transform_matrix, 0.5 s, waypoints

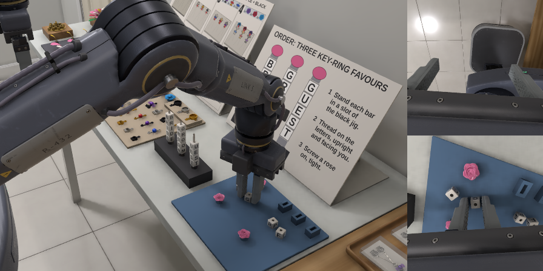R 599 -79 23, 0 0 -100, 49 -87 0, 20. L 262 217 230, 0 0 -100, 0 -100 0, 110. Base. Camera 230 -654 615, 35 75 -56, 91 -42 0
right matrix: 0.871 0.491 -0.004 0.599 0.491 -0.871 0.002 -0.079 -0.002 -0.004 -1.000 0.023; gripper: 0.020
left matrix: 1.000 0.000 -0.002 0.262 0.000 -1.000 0.000 0.217 -0.002 0.000 -1.000 0.230; gripper: 0.110
base: 0.000 0.000 0.000

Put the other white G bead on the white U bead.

right matrix: 0.873 0.487 -0.001 0.599 0.487 -0.873 0.002 -0.078 0.000 -0.002 -1.000 0.022; gripper: 0.007
left matrix: 1.000 0.000 -0.001 0.261 0.000 -1.000 0.000 0.217 -0.001 0.000 -1.000 0.230
